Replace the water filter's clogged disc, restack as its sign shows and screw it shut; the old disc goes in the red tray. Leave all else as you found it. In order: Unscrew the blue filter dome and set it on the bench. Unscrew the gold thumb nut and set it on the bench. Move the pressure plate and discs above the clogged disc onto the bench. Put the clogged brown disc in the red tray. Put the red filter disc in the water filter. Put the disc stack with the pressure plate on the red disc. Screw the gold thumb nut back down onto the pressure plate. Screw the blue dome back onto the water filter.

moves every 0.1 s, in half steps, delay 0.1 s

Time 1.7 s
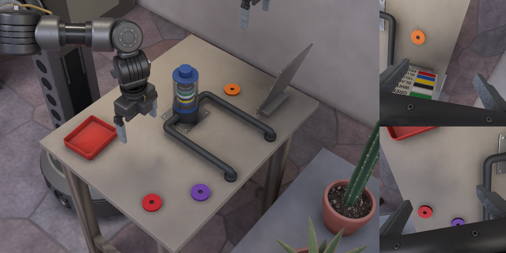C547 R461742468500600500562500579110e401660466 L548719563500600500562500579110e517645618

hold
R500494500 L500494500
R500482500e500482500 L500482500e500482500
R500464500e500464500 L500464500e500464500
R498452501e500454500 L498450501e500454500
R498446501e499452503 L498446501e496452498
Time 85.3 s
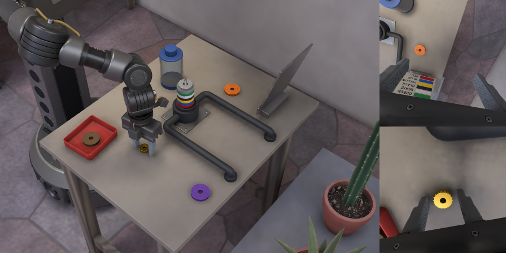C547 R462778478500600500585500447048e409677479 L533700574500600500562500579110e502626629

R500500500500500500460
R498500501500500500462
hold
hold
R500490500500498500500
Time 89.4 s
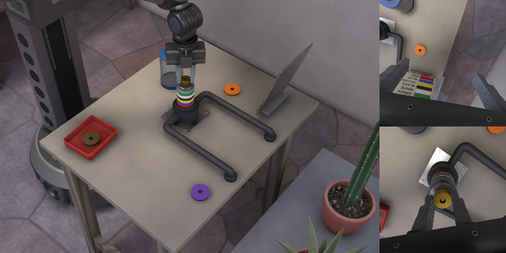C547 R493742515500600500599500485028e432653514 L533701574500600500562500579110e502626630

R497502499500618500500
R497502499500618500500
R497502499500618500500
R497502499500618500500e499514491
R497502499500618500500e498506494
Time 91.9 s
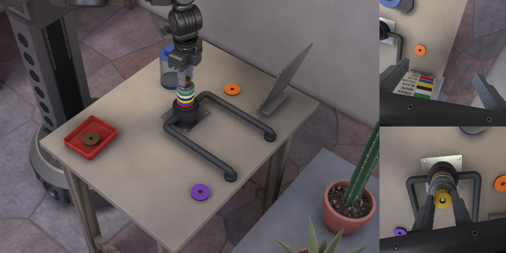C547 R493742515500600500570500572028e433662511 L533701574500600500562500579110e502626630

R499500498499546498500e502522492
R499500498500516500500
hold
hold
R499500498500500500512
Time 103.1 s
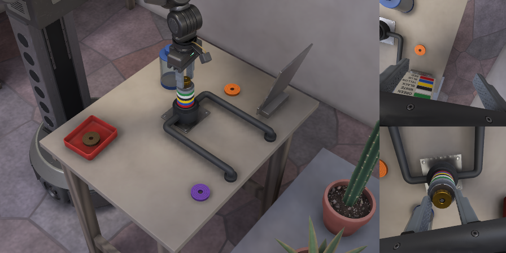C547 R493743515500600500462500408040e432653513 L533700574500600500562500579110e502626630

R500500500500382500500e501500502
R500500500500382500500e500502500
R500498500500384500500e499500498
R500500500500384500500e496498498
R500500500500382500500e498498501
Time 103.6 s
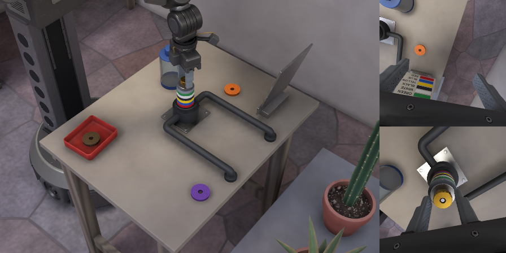C547 R493743515500600500564500423040e432653513 L533700574500600500562500579110e502626630

R500500500500384500500e500502500
R500498500500384500500e500500500
R498500501500384500500
R498500501500384500500
R500500500500384500500
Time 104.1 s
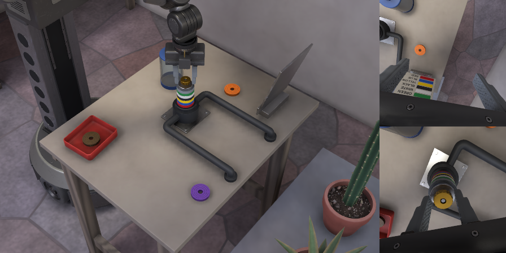C547 R493743515500600500598500518040e431651515 L533701574500600500562500579110e502626630

R500500500500398500500
R500498500499420498500
R500498500500452500500
hold
R500500500500498500500
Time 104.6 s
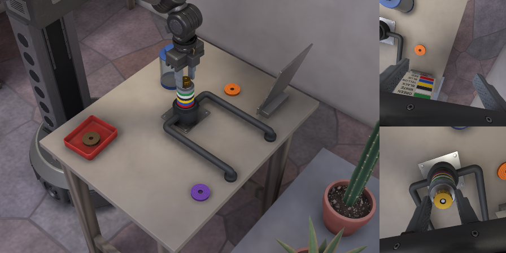C547 R493742515500600500570500571040e431646520 L533700574500600500562500579110e502626630

hold
R500500500500500500460
hold
hold
hold
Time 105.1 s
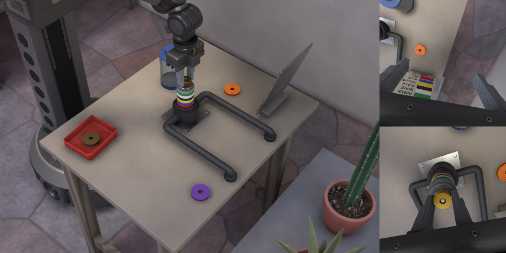C547 R493743515500600500570500571028e431646520 L533701574500600500562500579110e502626630

R497500499500504500500
R497500499500530500500
R497500499500562500500
R500500500500590500500
R500500500500606500500e500528476
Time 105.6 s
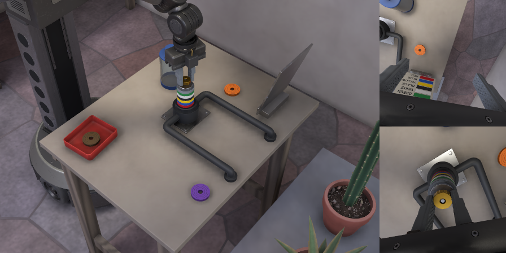C547 R493743515500600500592500538028e431648518 L533701574500600500562500579110e502626630

R500500500502614499500e501540466
R497500499500616500500
R497500499500616500500
R497500499500616500500
R497500499500616500500
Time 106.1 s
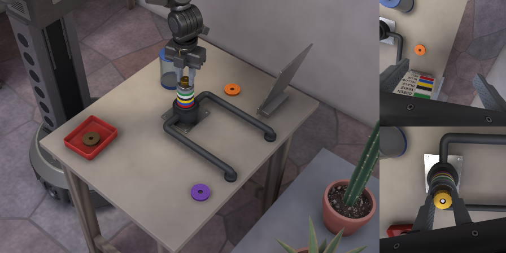C547 R493743515500600500578500438028e432656512 L533701574500600500562500579110e502626630

R497500499500616500500
R497500499500618500500e500512493
R497500499500618500500e501506497
R497500499500614500500e498502497
R497500499500616500500e500500500
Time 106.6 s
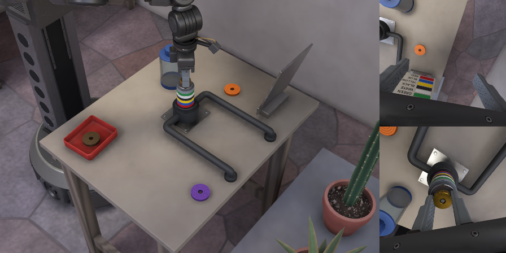C547 R493743515500600500484500401028e433660511 L533701574500600500562500579110e502626630

R497500499500616500500e497494499
R497500499500616500500e499500498
R497500499500616500500e499500498
R497500499500618500500e500500500
R497500499500616500500e497496499
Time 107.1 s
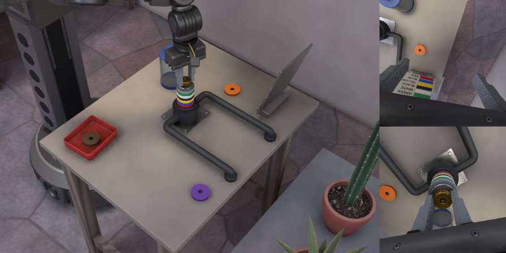C547 R493743515500600500405500467028e433659511 L533701574500600500562500579110e502626630

R497500499500616500500e499500498
R497500499500616500500e499500498
R497500499500616500500e499500498
R498500501500614500500e499502498
R498500501500616500500e496498498
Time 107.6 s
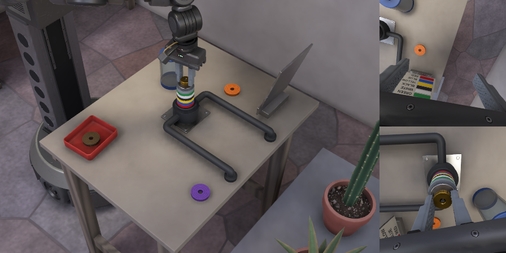C547 R493743515500600500426500567028e433660511 L533701574500600500562500579110e502626630

R497500499500618500500e497496499
R497500499500616500500e498500497
R497500499500616500500e498500497
R497500499500616500500e499500498
R497500499500616500500
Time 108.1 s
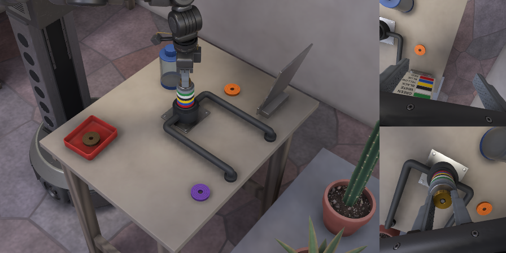C547 R493743515500600500523500597028e433659511 L533701574500600500562500579110e502626630

R497500499500614500500e503520493
R497500499500600500500e502514496
R500500500500580500500
R497500499500550500500e503524493
hold
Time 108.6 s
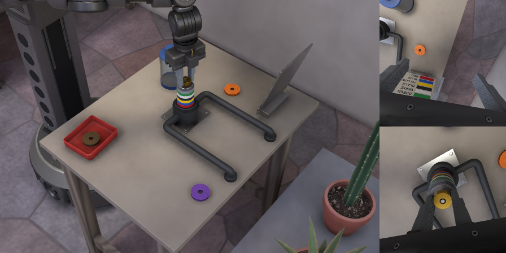C547 R493743515500600500586500551028e433664510 L533700574500600500562500579110e502626630

R497500499500504500500
hold
R498498501
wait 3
R498498501500500500500
hold
hold
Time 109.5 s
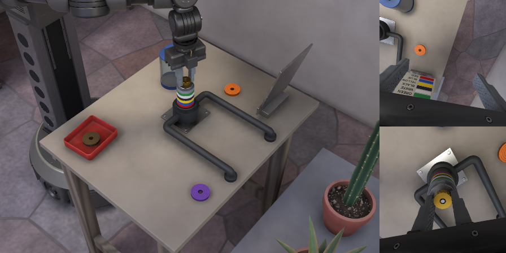C547 R493743515500600500588500548028e433665510 L533701574500600500562500579110e502626630

hold
hold
R498498501500498500512
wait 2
R500500500
R502502499500484500500
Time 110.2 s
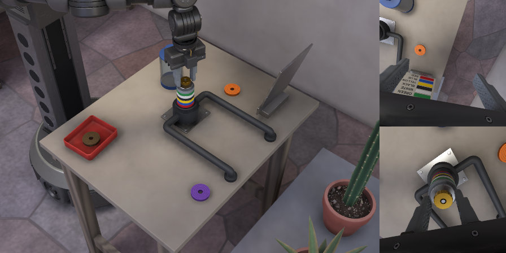C547 R493743515500600500587500549040e433665510 L533700574500600500562500579110e502626630

R502502499500454500500e495470506
R500500500500424500500
R496498501500400500500e493464507
R498500501500388500500
R500500500500386500500
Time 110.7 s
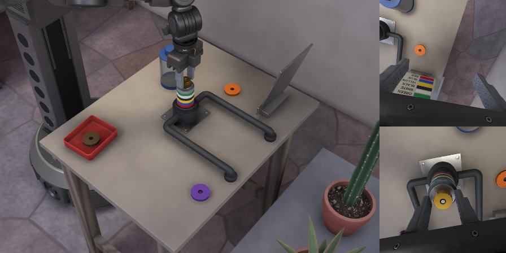C547 R493743515500600500544500590040e432658512 L533701574500600500562500579110e502626630

R500500500500384500500
R500498500500382500500
R500498500499382498500e498484504
R500500500499384498500e497492499
R499500498500384500500e500500500
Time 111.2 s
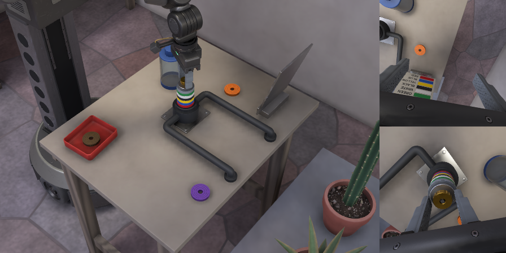C547 R493743515500600500442500581040e432653513 L533700574500600500562500579110e502626630

R500500500500384500500e501500502
R500500500500384500500e500500500
R500500500500384500500e500500500
R500498500500384500500e500502500
R500498500499384498500e499498498
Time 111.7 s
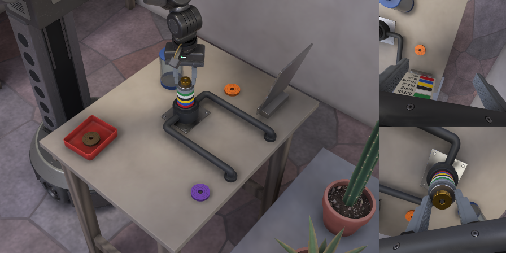C547 R493743515500600500401500488040e432654513 L533700574500600500562500579110e502626630

R500500500499384498500e499498498
R500500500498384501500e501502502
R500500500498382501500e501502502
R501500502500382500500e501500502
R498500501500384500500e499498498
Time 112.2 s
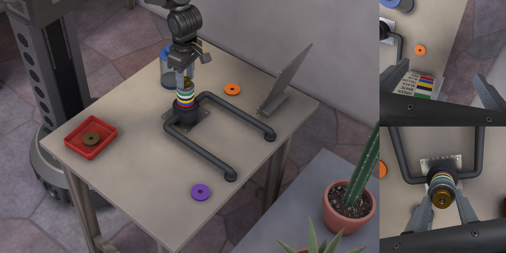C547 R493743515500600500463500407040e432653514 L533700574500600500562500579110e502626630

R498500501500386500500e499500498
R500498500500386500500e499502498
R500500500500384500500e500500500
R500500500500382500500e500500500
R500500500500384500500e501500502
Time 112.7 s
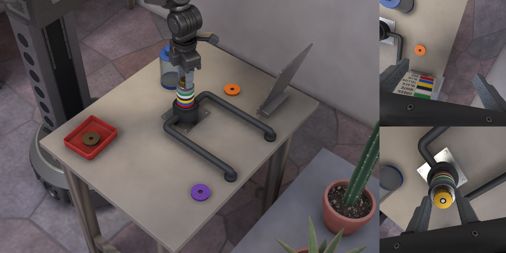C547 R493743515500600500564500423040e432653513 L533700574500600500562500579110e502626630

R500500500500384500500e498498501
R500498500500382500500e498496501
R499498498500384500500
R500500500500386500500
R498500501500392500500
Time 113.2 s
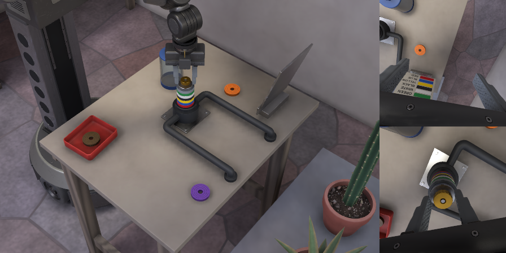C547 R493743515500600500598500518040e432651515 L533700574500600500562500579110e502626630

R501500502499406498500e499472523
R500500500499436498500
R497500499500468500500
hold
hold
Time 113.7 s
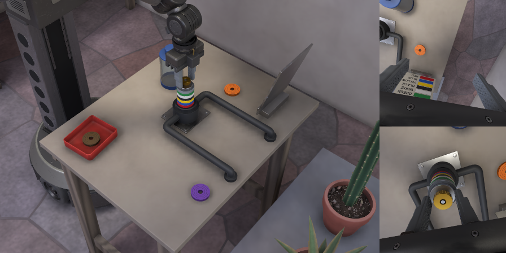C547 R493743515500600500570500571040e431646519 L533700574500600500562500579110e502626630

hold
R500500500500500500460
hold
hold
hold
hold
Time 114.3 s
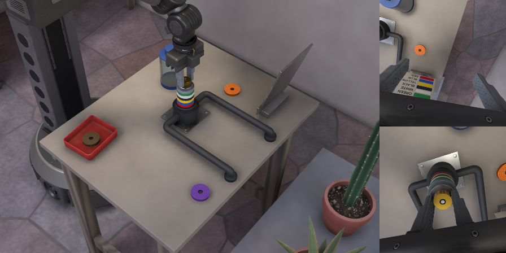C547 R493743515500600500570500571029e431646519 L533701574500600500562500579110e502626630

hold
R499498498500516500500
R499498498500548500500
R500498500500578500500
R500500500500598500500
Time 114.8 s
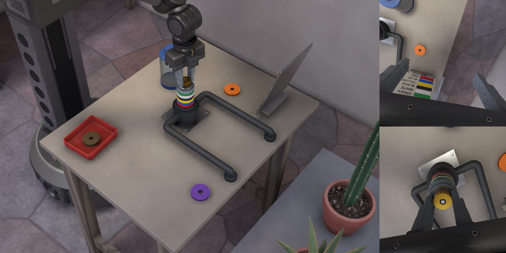C547 R493743515500600500589500546029e431647518 L533701574500600500562500579110e502626630

R500500500500608500500e504536473
R499498498500612500500
R499498498500612500500
R497498499502612499500
R497500499502612499500
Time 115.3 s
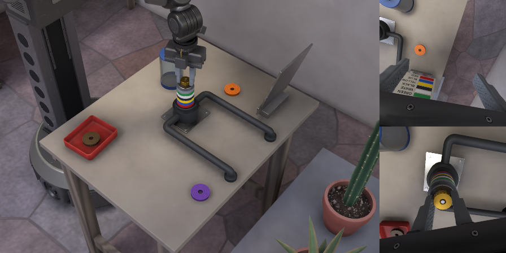C547 R494743515500600500586500448029e432655513 L533701574500600500562500579110e502626630

R497500499500612500500
R497500499500612500500
R497500499500612500500e502514496
R497500499502612499500e498498497
R497500499502612499500
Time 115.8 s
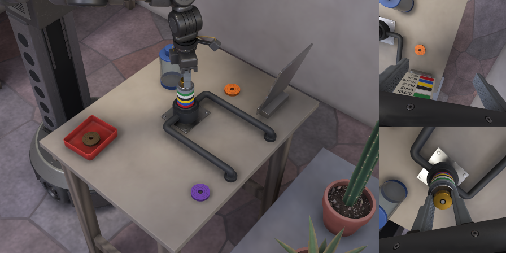C547 R494743515500600500499500400029e433659511 L533701574500600500562500579110e502626630

R497500499500612500500e500502500
R497500499501614502500e499496503
R497500499503612501500e500498500
R497500499500612500500e499502498
R498500501500614500500e497498499
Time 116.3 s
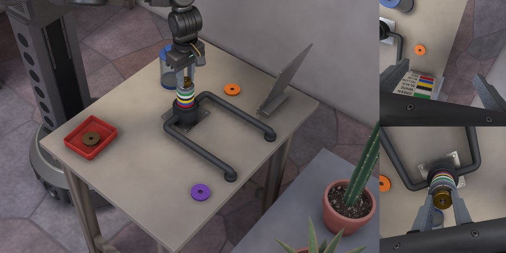C547 R494743515500600500414500450029e433660511 L533701574500600500562500579110e502626630

R498500501500612500500e497498499
R498500501500610500500e497498499
R498500501502612499500e498498497
R498500501502612499500e498498497
R498500501500608500500e499500498
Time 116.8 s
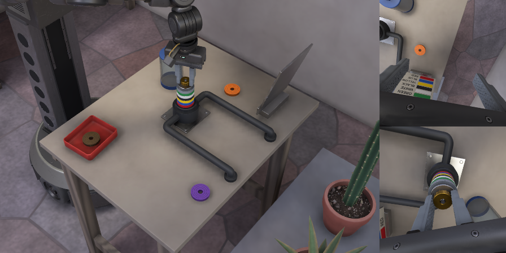C547 R493743515500600500413500549029e433659511 L533701574500600500562500579110e502626630

R498500501500600500500e499500498
R498500501500584500500e500500500
R498500501500570500500
R498500501500566500500e499500498
R498500501500566500500
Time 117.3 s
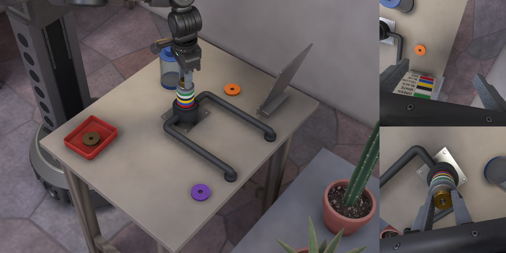C547 R493743515500600500470500596029e433660511 L533701574500600500562500579110e502626630

R500498500500566500500e498496501
R500498500500564500500
R500498500500564500500e496498498
R500498500500564500500
R500498500500566500500e499502498
